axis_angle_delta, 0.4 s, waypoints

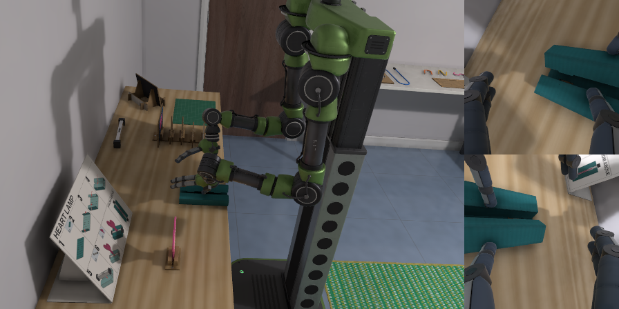R 432 -92 98, 55 49 -68, 80 -5 60, 126, tips 0 -75 146, 12 74 147, -12 74 147. L 440 14 84, 56 -45 -70, -83 -31 -46, 126, tips 0 74 146, 12 -74 147, -12 -74 147. Base. Camera 443 1378 1098, -10 -85 -53, -99 5 10

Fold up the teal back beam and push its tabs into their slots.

right position: 0.1 0.6 0.6; rotation: 0.97 -0.24 -0.08 4.5; thumb: 0.0 -0.1 0.0; index: 0.0 0.0 0.0; middle: 0.0 0.0 0.0
left position: -0.4 0.0 -1.2; rotation: 0.68 -0.73 0.05 2.0; thumb: 0.0 1.9 -1.0; index: 0.0 0.0 0.0; middle: 0.0 -0.1 0.0
base: 0.0 0.0 0.0
